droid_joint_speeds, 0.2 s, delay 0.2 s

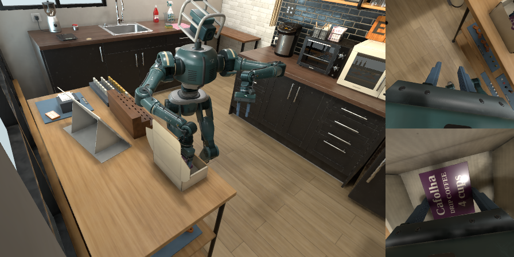R joints 81 35 -94 73 75 -83 110, 566 -265 38, 6 -19 -98, -94 -34 1, 98. L joints 96 49 -88 123 79 -78 51, 444 133 200, 37 -17 -91, -42 -91 0, 40. Torso joints 370. Base. Camera 1338 -536 875, -74 31 -60, 34 94 7

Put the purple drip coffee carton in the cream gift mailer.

[-0.03, -0.01, 0.00, -0.03, -0.01, 0.03, -0.01, 0.15, 0.00, 0.00, 0.00, 0.00, 0.00, 0.00, 0.00, 0.63, 0.000, 0.000, 0.000, 0.00]
